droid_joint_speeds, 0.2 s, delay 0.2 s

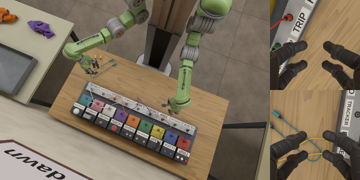R joints 33 -14 84 31 78 -150 24, 432 -344 174, -6 33 -94, 98 18 0, 24, tips 18 -20 147, 18 20 147, -18 20 147, -18 -20 147. L joints 10 -29 87 47 49 -133 68, 463 266 166, 1 0 -100, -88 -47 0, 24, tips 18 20 147, 18 -20 146, -18 -20 146, -18 20 147. Torso joints 790. Base. Camera 703 97 1237, -23 -10 -97, -40 91 0

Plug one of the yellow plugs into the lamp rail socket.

[0.00, -0.01, 0.01, 0.00, 0.00, 0.00, 0.00, 0.81, 0.000, 0.000, 0.000, 0.000, 0.000, 0.000, 0.000, 0.000, 0.000, 0.000, 0.000, 0.000, 0.01, 0.00, 0.00, 0.00, 0.00, 0.00, -0.01, 0.81, 0.000, 0.000, 0.000, 0.000, 0.000, 0.000, 0.000, 0.000, 0.000, 0.000, 0.000, 0.000, 0.000, 0.000, -0.259, 0.01]
